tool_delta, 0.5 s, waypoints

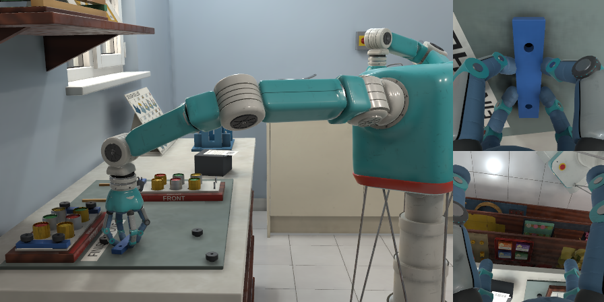R 502 199 1747, 0 100 0, -66 0 -75, 126, tips 0 -73 123, 72 0 123, 0 72 123, -72 0 123. L -239 434 1127, 0 100 0, 86 0 52, 32, tips 0 23 122, 22 0 122, 0 -22 122, -23 0 122. Base. Camera 457, 0 20 98, 100 2 0

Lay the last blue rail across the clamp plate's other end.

R500500500500500500500 L506508456500500499485t500489495i483500492m500516493r516500493 B500500500
